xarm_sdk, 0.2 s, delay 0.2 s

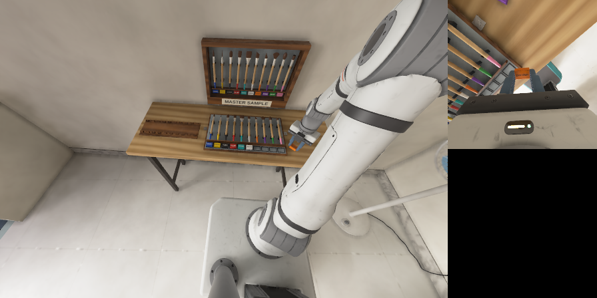R 430 -151 70, 0 0 -100, -66 -75 0, 31. Base. Camera -6 155 655, 55 4 -83, 8 -100 0
arm.set_servo_cartesian([429.5, -151.3, 69.7, 179.9, 0.0, -41.6])
arm.set_gripper_position(237)
base.move(0.0, 0.0, 0.0)

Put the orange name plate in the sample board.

arm.set_servo_cartesian([440.0, -50.3, 65.6, 180.2, 0.3, -16.9])
arm.set_gripper_position(6)
base.move(0.1, 0.0, 0.0)
